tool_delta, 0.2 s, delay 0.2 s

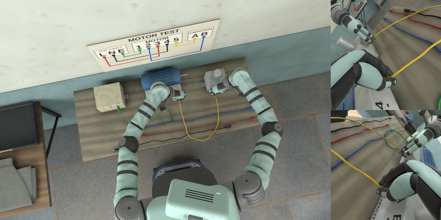R 230 1420 388, 0 100 0, -98 0 -20, 3, tips 13 32 104, 18 47 104, 3 49 105. L 34 1419 358, 0 100 0, -98 0 -20, 6, tips 16 -30 105, 17 -48 106, 3 -50 106. Base. Camera 1485, -3 98 21, 100 3 0

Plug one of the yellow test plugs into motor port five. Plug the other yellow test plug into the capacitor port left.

R492498499500500500497t501509497i500495498m500495498 L499500500500500500496t497498499i500501499m500502499 B500500500
